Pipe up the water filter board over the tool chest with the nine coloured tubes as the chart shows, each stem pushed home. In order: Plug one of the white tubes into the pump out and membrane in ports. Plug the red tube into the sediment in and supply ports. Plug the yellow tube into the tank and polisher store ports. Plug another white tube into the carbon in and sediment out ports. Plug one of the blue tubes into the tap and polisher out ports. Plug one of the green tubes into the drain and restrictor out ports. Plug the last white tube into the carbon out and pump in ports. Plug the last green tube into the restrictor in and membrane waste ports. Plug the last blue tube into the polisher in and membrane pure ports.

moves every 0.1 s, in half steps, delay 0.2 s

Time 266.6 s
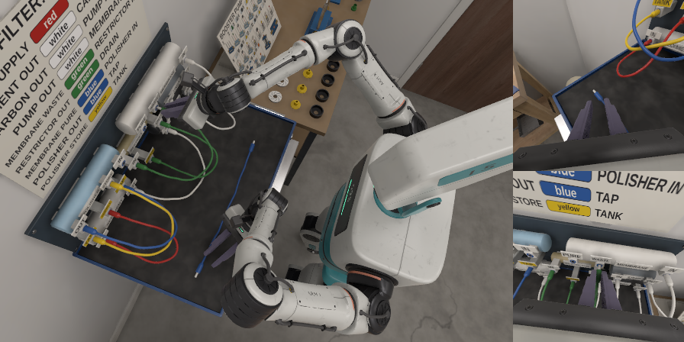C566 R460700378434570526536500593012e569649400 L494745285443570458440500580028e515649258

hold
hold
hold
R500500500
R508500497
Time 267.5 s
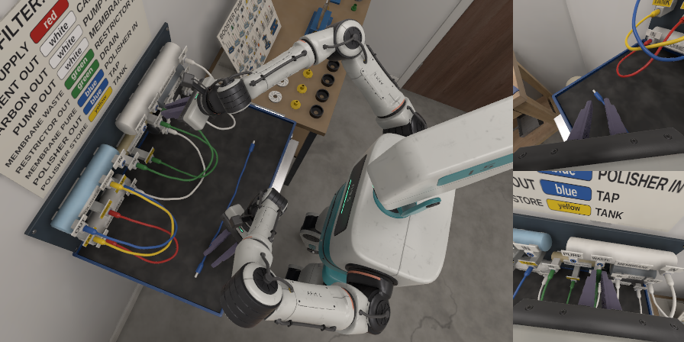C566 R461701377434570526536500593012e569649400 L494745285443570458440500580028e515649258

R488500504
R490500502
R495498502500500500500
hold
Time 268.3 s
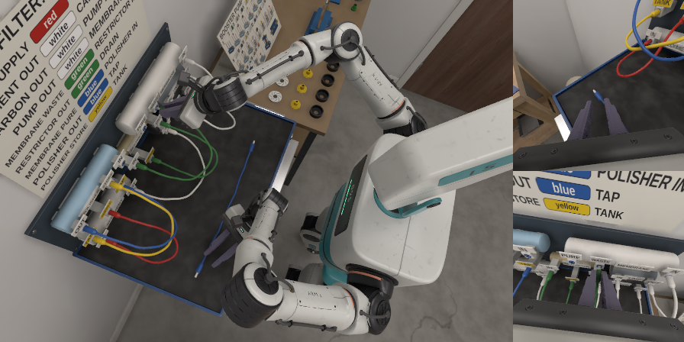C566 R459701378435571525536500593012e568651400 L494745285443570458440500580028e515649258

R449498529502500510500e489510491
R448500530504500510500
R456502527
R471502518503502508500
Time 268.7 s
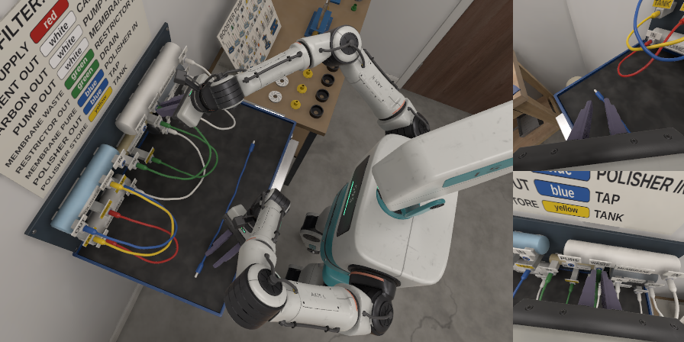C566 R457701379434571525535500594012e566652398 L495745284443570458440499580028e515649258

R486502507500502504500
R492504503
R498504499499500502500
hold
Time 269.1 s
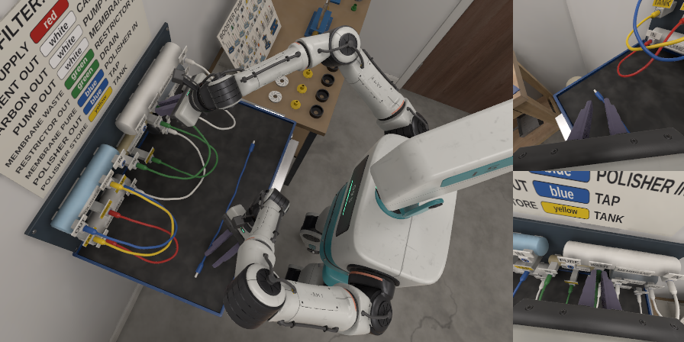C566 R456701379435571525536500593012e566652398 L494745285443570458440499580028e515649258

R498504499
hold
hold
R498504499500500500512
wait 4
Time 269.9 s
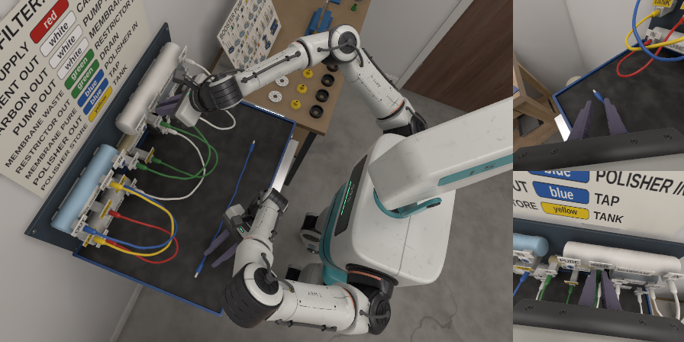C566 R456701379434571525536500593012e567651399 L494745285443570458440500580028e515649258

hold
R516486494
R541464485
R564446477e541456511
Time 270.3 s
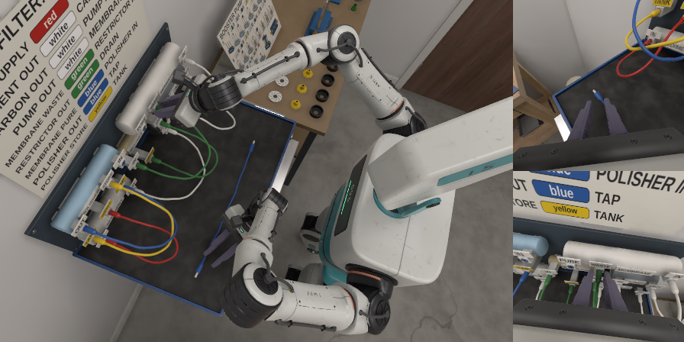C566 R456702379434571525536500593024e566652399 L494745285443570458440500580028e515649258

R578442470e550452510
R588454472501502498500e551456513 L492502494500496500500
R595474475501508498500e550462510 L474508485500492500500e490514483
R594504483498516499500e542468504 L464512478500488500500e485524474
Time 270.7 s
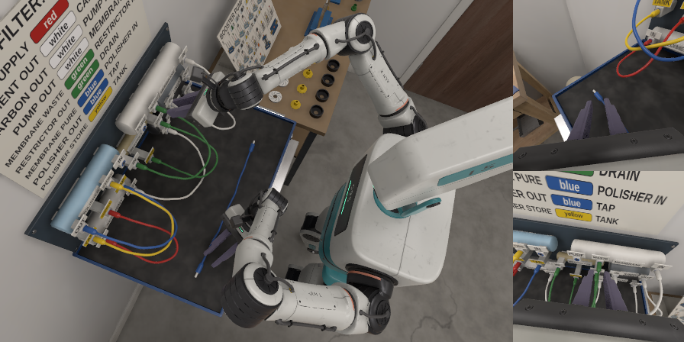C566 R469691374434570525536500593024e575643401 L494745285443570458440500580028e515649258

R588540496499524497500 L461512473500486500500e484526472
R581566508501530498500 L469520481500490500500e480534476
R577578513501534498500 L486534492e480542492
R574580514499534497500 L496534498
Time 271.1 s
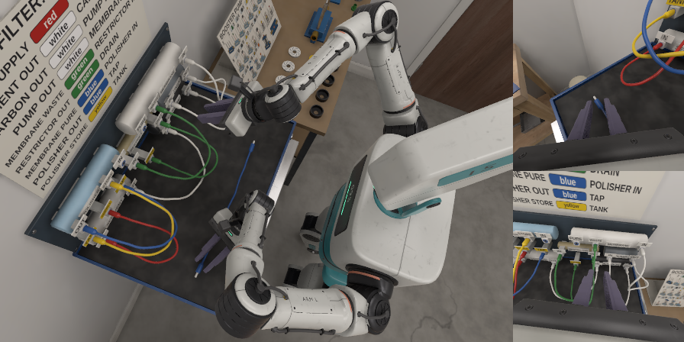C566 R489692370437571532546500589024e584636402 L487747280447571453434500575028e512654254

R573578513501532498500 L499516502
R574578514501532498500 L501502503500500500472
R575578512498534499500
R573578511498534499500e469506470
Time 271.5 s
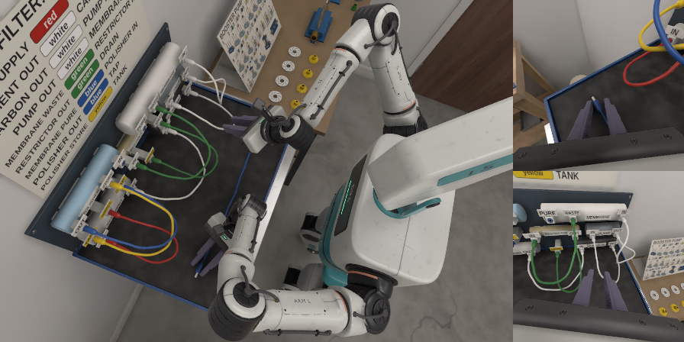C566 R506709373447570547566500575024e583635399 L485753279448570452432500573029e509660253

R573578511501532498500
R575578512501532498500
R573578511498532499500
R557560509498526499500
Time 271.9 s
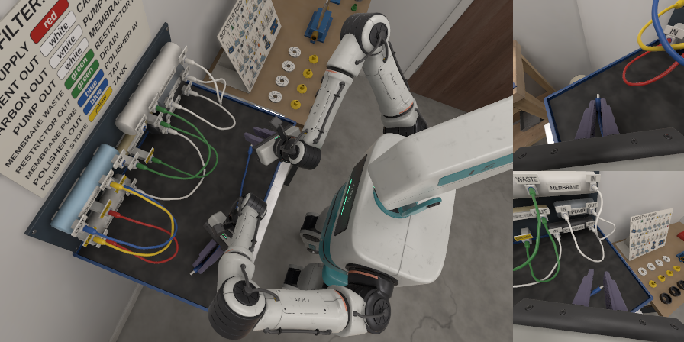C566 R523726376460570559583500556024e576637393 L485753279448570452432500573013e509660253

R527528503
hold
hold
hold
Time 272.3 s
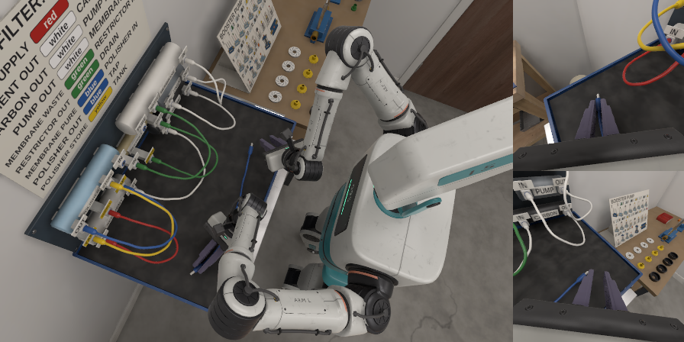C566 R535738378471571564591500541024e569642389 L485753279448570452432500573013e509660253

hold
L497484501500510500500
R498502495 L495468507500520500500
R485512468 L492470510502528501500
R471526440e459522437 L489484511500534500500e506494459
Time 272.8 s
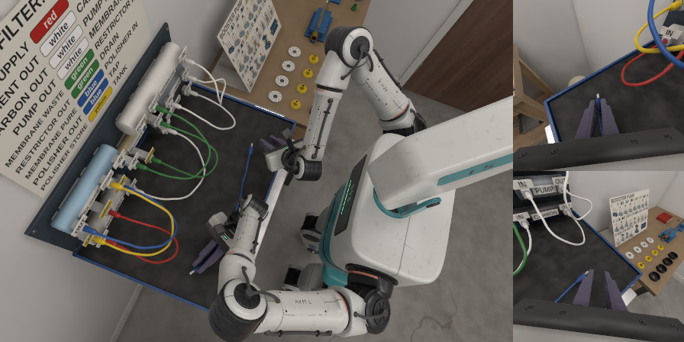C566 R534739378471571564591500541024e569642389 L485751280445570455436500577012e510659252

R465532427 L487490510500536500500e500512448
R468530430 L488490512500536500500e500520444
R481518457500500500500 L490490513500536500500e501522440
L492490514500532500500e502524442
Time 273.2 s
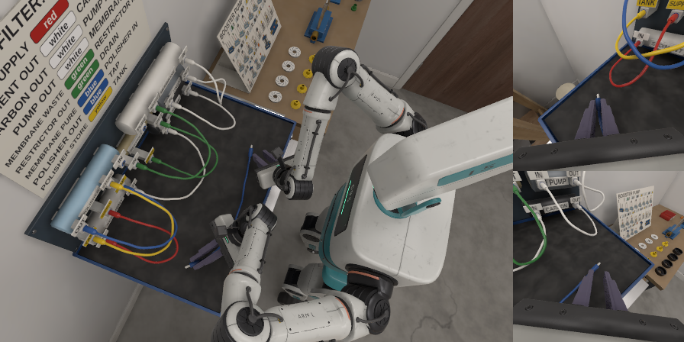C566 R528744365471571565591500541024e562646378 L482747282436571470458500591012e511657243

L494494508500520500500
hold
hold
R500500500
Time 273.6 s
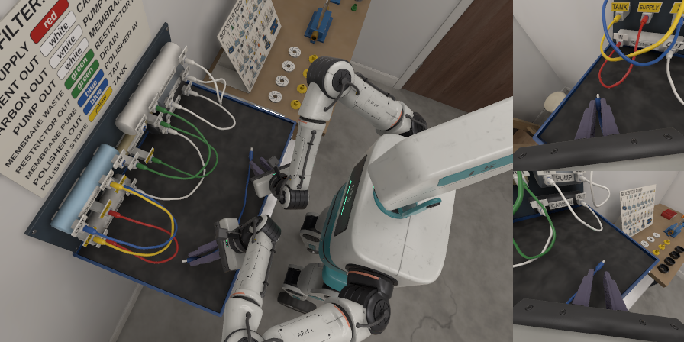C566 R527745361471571565591500541024e559649373 L481745284431571483476500597012e512661232

hold
hold
R496502509500514500500
R492506518500528500500
R491508522500534500500
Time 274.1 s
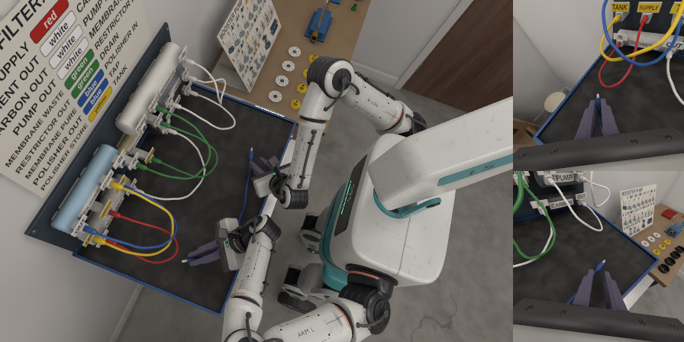C566 R527745361471571565591500541024e559649373 L481745284431571483476500597012e512661232

R493506523500534500500
R492506520500532500500
R492506520500532500500
R493506521500532500500
